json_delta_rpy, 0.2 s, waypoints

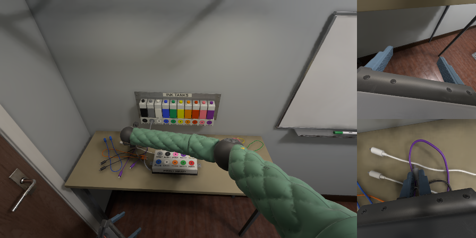R 834 297 871, 49 6 -87, 13 -99 0, 12. L 415 239 811, 71 -49 -50, -57 -82 0, 100. Base. Camera 144 10 1673, 76 3 -65, 4 -100 0

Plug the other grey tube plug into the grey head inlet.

{"right": {"position": {"x": 0.1, "y": 0.0, "z": 5.5}, "rotation": {"roll": -0.1, "pitch": 0.3, "yaw": 0.2}, "grip": 0.00}, "left": {"position": {"x": 0.0, "y": 0.1, "z": -0.1}}}
